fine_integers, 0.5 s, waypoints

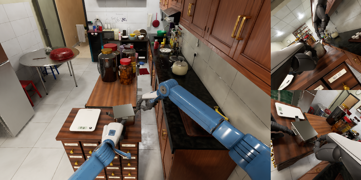R 900 -76 1252, -3 -2 -100, 79 61 -4, 0, tips 46 111 134, 41 156 172, 7 57 91, -14 54 83, -31 53 77. L 782 109 1164, 51 -5 -86, -85 9 -52, 0, tips 46 -111 134, 40 -156 173, 8 -57 91, -14 -53 83, -32 -53 77. Camera 151 1 1929, 83 2 -55, 2 -100 0
90046,-7571,125213,-13742,-28059,560,0,4629,11084,13407,4096,15621,17214,747,5716,9063,-1431,5389,8304,-3144,5344,7736,78189,10899,116364,-18277,20189,-5600,0,4633,-11054,13406,4039,-15596,17266,759,-5669,9055,-1395,-5306,8340,-3153,-5349,7749

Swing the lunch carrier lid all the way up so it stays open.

89959,-7532,125269,-13750,-28062,580,0,4623,11078,13403,4088,15646,17256,747,5675,9075,-1445,5316,8389,-3107,5323,7774,79252,11097,122887,-18259,20192,-5653,0,4690,-11131,13399,4071,-15608,17200,759,-5672,9049,-1404,-5309,8334,-3133,-5353,7740
